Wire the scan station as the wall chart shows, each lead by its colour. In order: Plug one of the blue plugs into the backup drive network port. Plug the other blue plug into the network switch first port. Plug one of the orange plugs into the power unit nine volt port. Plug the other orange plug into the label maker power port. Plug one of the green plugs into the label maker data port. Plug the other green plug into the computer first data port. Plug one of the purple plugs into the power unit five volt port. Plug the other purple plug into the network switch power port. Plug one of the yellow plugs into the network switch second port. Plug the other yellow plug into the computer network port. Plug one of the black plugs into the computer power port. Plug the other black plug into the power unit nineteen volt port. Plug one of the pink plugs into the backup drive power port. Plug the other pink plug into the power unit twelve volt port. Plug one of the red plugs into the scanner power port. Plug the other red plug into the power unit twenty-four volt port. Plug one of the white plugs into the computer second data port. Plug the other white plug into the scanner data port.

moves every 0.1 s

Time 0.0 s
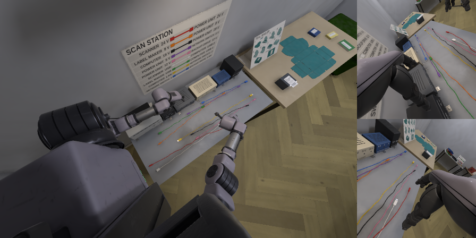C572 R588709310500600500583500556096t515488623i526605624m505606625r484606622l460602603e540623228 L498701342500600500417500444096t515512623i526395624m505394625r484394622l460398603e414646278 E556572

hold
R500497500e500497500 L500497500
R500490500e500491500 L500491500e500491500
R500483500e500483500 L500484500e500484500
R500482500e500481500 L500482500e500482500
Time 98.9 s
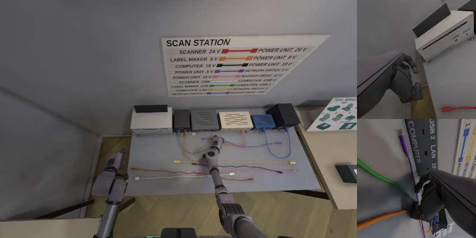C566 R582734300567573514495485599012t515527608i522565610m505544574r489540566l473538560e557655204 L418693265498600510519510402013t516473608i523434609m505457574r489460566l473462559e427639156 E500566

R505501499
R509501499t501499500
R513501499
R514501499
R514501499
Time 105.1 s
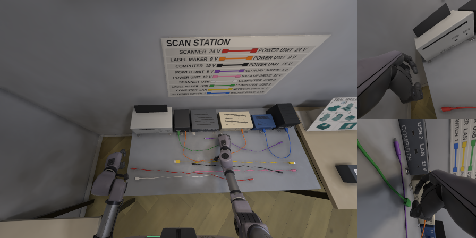C566 R590727303560573533467485593007t516530609i522561610m505543574r489540566l473537560e571653197 L418693265498600509519510402013t516473608i523434609m505457574r489460566l473462559e427639156 E500566

R493519497t500502500
R496514499t500500499i500498499
R499510500t500502498i500497498m500500499r500500499l500500499
R500505500t500500499i500499499
Rt500498500i500504500r500500501
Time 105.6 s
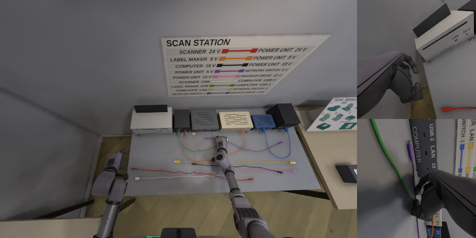C566 R588734303560573533467486593003t516532607i522558608m505543574r489540565l473537559e571653200 L418693265498600510519510402013t516473608i523434609m505457574r489460566l473462559e427639156 E500566

Rt500496501i501507501m500500501r500500501l500500501
Rt500496501m500500501l500500501
Rt500496502
Rt500496502
hold
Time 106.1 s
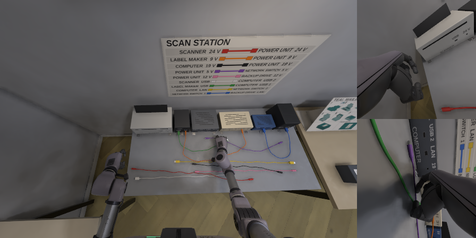C566 R588734303560573532467486593009t515529608i522564609m505543574r489540566l473537560e571653200 L418693265498600510519510402013t516473608i523434609m505457574r489460566l473462559e427639156 E500566

R501501500t501497501
R505501501t501497501
R509501502500501500500
R512501503t501497502
R513501503i500501501
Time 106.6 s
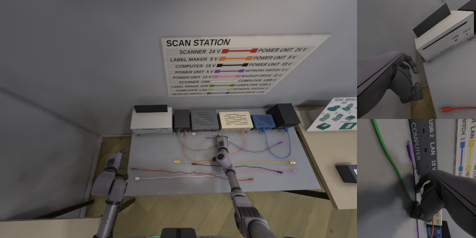C566 R590734303560573532468486594011t515528608i522564609m505543574r489540566l473537560e573653201 L418693265498600510519510402013t516473608i523434609m505457574r489460566l473462559e427639156 E500566

R513502503
R512502502
R508502501
Rt500502501i500496500
Rt500504501i499495500
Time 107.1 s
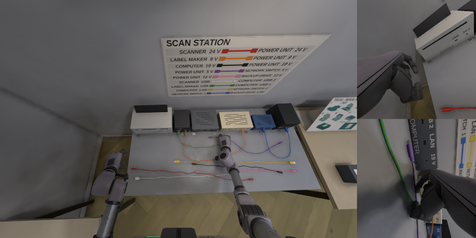C566 R595734305560573532468485594010t515528608i522564610m505543574r489540566l473537560e576653203 L418693265498600510519510402013t516473608i523434609m505457574r489460566l473462559e427639156 E500566

Ri499495500
Rt501503501i500495500
Ri500495500
Rt501502500i500494499
Rt500503500i499494500
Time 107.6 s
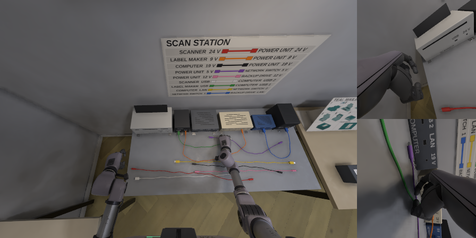C566 R595734305560573532468485594002t515533608i522558610m505543574r489540566l473537560e576653203 L418693265498600510519510402013t516473608i523434609m505457574r489460566l473462559e427639156 E500566

Rt500503500i499495500
Rt501504500i500495500
Rt501504500i500495499
Rt501504500i500495499
Rt500504500i500496499
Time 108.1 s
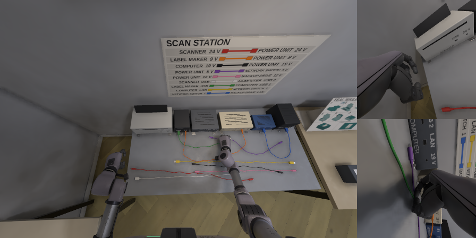C566 R595734305560573532468485594000t515538608i521550609m505543574r489540566l473537560e576653203 L418693265498600510519510402013t516473608i523434609m505457574r489460566l473462559e427639156 E500566

Rt500504500i500496499
Rt500504500i500500501
Rt501504497i500496497m500500499
Rt502514491i499487490m500500497r500500497l500500498
Rt504522485i498479482
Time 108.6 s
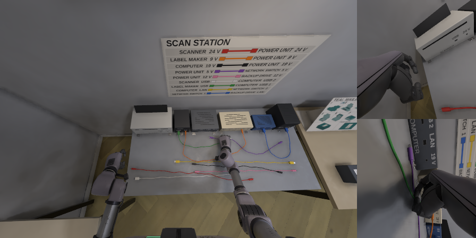C566 R595734305560573532468485594000t516540608i521550609m505543574r489540566l473537560e576653203 L418693265498600510519510402013t516473608i523434609m505457574r489460566l473462559e427639156 E500566

Rt505524483i499478480m500500497r500500497l500500497
Rm500500497r500500497
Rt507518489i499484486m500500497r500500497l500500498
R500498500t507514492i499489492l500500498
R500490500t505505498i500498498m500500501r500500501l500500499
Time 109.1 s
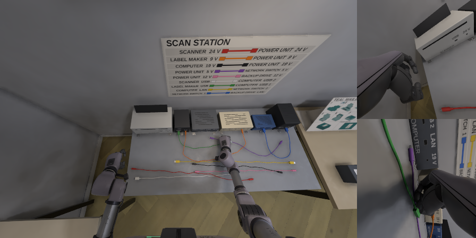C566 R595734305560573532468486594000t512551602i520539602m505543569r489540561l473537556e576653203 L418693265498600510519510402013t516473608i523434609m505457574r489460566l473462559e427639156 E500566

R500482499t502488504i501516505m500500504r500500504l500500503
R500476499t502477506i502525506m500500505r500500505l500500504
R500474499t502477506m500500504
R500476500i502519506r500500502
R499482501t502493501l500500501
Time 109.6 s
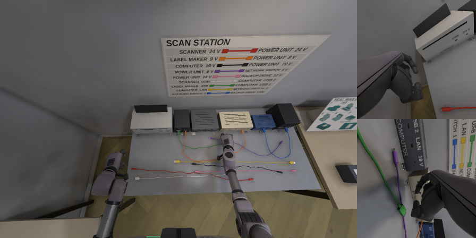C566 R595724304560574532468485593007t514530608i522562609m505543574r489540566l473537559e572653196 L418693265498600510519510402013t516473608i523434609m505457574r489460566l473462559e427639156 E500566

R500491501500499499500
Ri500501500
hold
hold
hold
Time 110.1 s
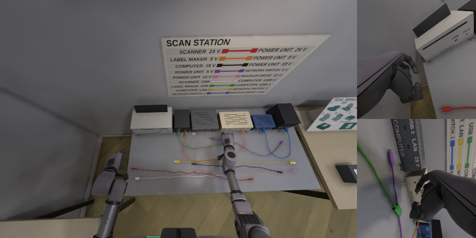C566 R595721305560573533467486593013t515526609i523567610m505543574r489540566l473537560e571653195 L418693265498600510519510402013t516473608i523434609m505457574r489460566l473462559e427639156 E500566

hold
hold
R503499498500505501500
R506499495500511501500
R509499493501516500500
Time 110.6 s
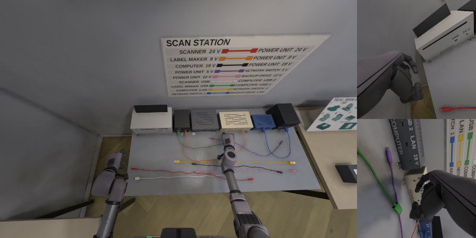C566 R596720304561574528473485595013t515526609i523567610m505543574r489540566l473537560e570653195 L418693265498600510519510402013t516473608i523434609m505457574r489460566l473462559e427639156 E500566

R510499492501518499500
R510499494500515500500
R506499496500511500500
R503499497500506500500
R501500498
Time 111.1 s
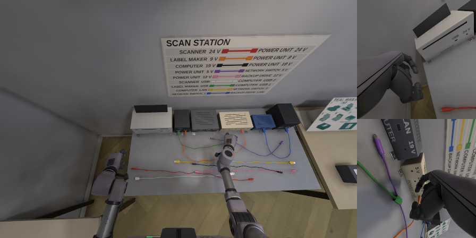C566 R600720300566574515495485599013t515526609i523567610m505543574r489540566l473537560e566654196 L418693265498600510519510402013t516473608i523434609m505457574r489460566l473462559e427639156 E500566

hold
hold
hold
R501507500
R503514500499501499500
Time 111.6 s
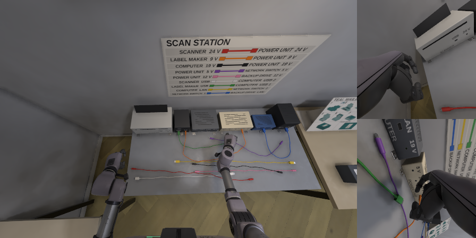C566 R601722300566574514496485599013t515526609i523567610m505543574r489540566l473537560e566654197 L418693265498600510519510402013t516473608i523434609m505457574r489460566l473462559e427639156 E500566

R504519500
R503520501
R502519500
R502517500500500500500
R501513500
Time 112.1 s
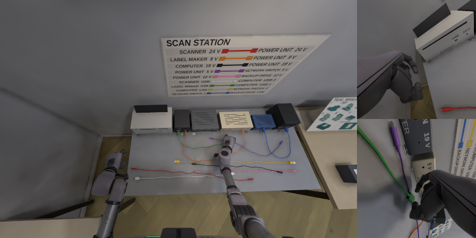C566 R602731300567573513496486599013t515526609i523567610m505543574r489540566l473537560e568654203 L418693265498600510519510402013t516473608i523434609m505457574r489460566l473462559e427639156 E500566

R501509499t500502500i500498500
R501504494t500503499i500498499
R503502488t501508497i500493497m500500498r500500498l500500498
R504500485t500500499i500499500m500501500r500501500l500501500
R504500486t501504499i500495499m500500499r500500499l500500499
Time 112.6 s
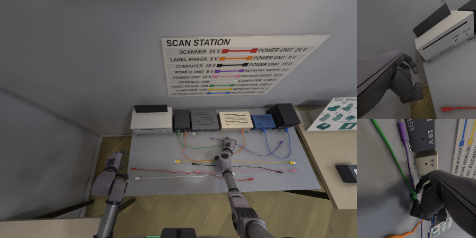C566 R603733296567573513496486599007t516531607i522562609m505544573r489540565l473538559e570654201 L418693265498600509519510402013t516473608i523434609m505457574r489460566l473462559e427639156 E500566

Rt499497502i500502502m500500501r500500501l500500501
Rt500500501i500498500
R497501500t499498501i500502501
R495502499t500499500
R495504499
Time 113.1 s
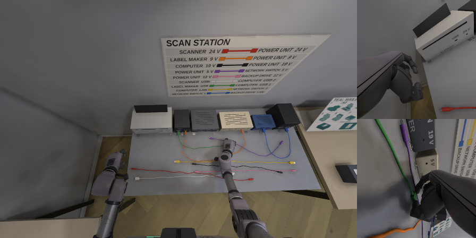C566 R603733294567573513496486599008t515530608i522562609m505543574r489540566l473538560e570654199 L418693265498600510519510402013t516473608i523434609m505457574r489460566l473462559e427639156 E500566

R497504499i500501500
hold
R500501500
Rt500502500i500499500
Rt500505500i500496500
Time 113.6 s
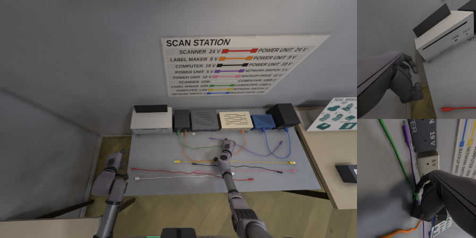C566 R602734294567573513496485599007t515530608i522563609m505543574r489540566l473538560e569654199 L418693265498600510519510402013t516473608i523434609m505457574r489460566l473462559e427639156 E500566

hold
Ri500496500
Rt501503498i500496498
Rt502514493i499487492m500500497r500500497l500500498
Rt504523487i499479486
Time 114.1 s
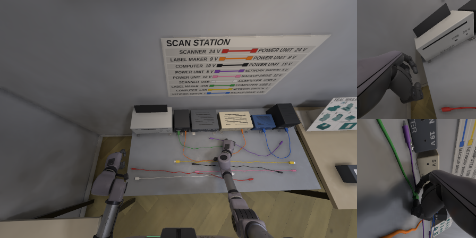C566 R602734294567573513496485599003t515534608i522560609m505544572r489540564l473538558e569654199 L418693265498600510519510402013t516473608i523434609m505457574r489460566l473462559e427639156 E500566

Rt503519490i499482489m500500497r500500497l500500497
Rt503514493i499486493m500500497r500500497
Rt502511495i499489495m500500497l500500498
Rt502513494i499488494m500500497r500500497l500500498
Rt503515492i499485492m500500497r500501497l500500498
Rt503518491i499483490m500500497l500500498
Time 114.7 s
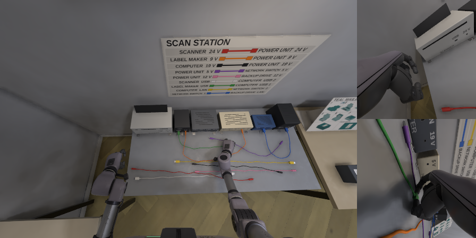C566 R602734294567573513496485599003t515534608i522560609m505544567r488541559l473538554e569654199 L418693265498600510519510402013t516473608i523434609m505457574r489460566l473462559e427639156 E500566

R500499499t504522488i499480487m500500497r500501497l500501498
R499492499t504524486i498478485m500500497r500501498l500501498
R497483499499501500500m500501498r500501498l500501498
R488474496496505501500t504519490i499482489m500501498r500501498l500501498
R477470491492508502500t504517491i499484490r500501499
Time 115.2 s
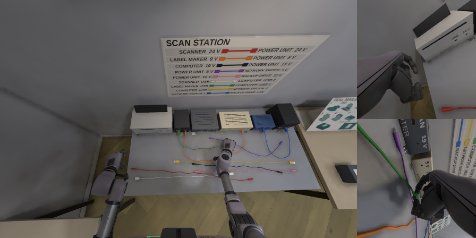C566 R599726293566574508501489599003t515534608i522560609m505545563r488542555l472539551e566654195 L418693265498600510519510402013t516473608i523434609m505457574r489460566l473462559e427639156 E500566

R461476484485509505500t504519489i499482488m500501499l500501499
R452484480481507508500t504522487i498480486
R452491484481497511500t504524485i498478484l500501500
R461495490484485512500t505525484i498477483
R471497496489477512500
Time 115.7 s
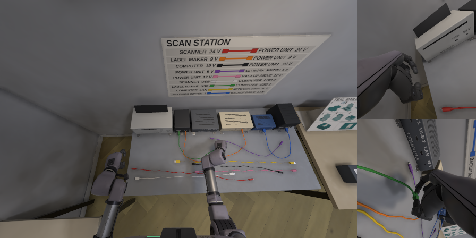C566 R578720285555583490493517598003t514534608i522560609m505545562r488543555l472540551e546653190 L418693265498600510519510402013t516473608i523434609m505457574r489460566l473462559e427639156 E500566

R473497499492474511500
R471497500496472510500
R470497499499471508500
R469498499502472508500
R468497501504472508500
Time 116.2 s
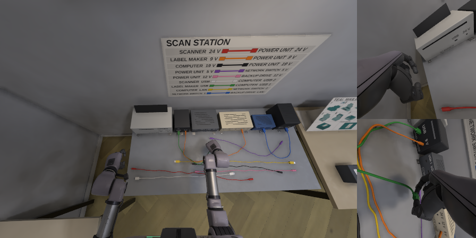C566 R562719285542590511445516582003t514534608i522560609m505545562r488543555l472540551e543652186 L418693265498600509519510402013t516473608i523434609m505457574r489460566l473462559e427639156 E500566

R469496507507472506500
R469496512509471504500
R470497518511472503500
R472497523513474503500
R473497528515474504500
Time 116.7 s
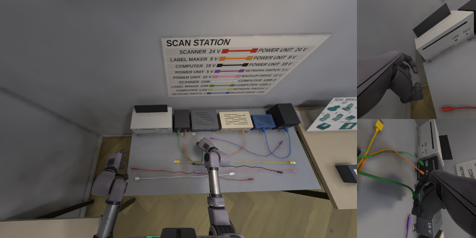C566 R548717293526588540415502552003t514534608i522560609m505545562r488543555l472540551e544652187 L418693265498600510519510402013t516473608i523434609m505457574r489460566l473462559e427639156 E500566

R474497530516475504500
R479497528515479504500
R482497526513483504500
R487498521510487504500
R490499515507490503500
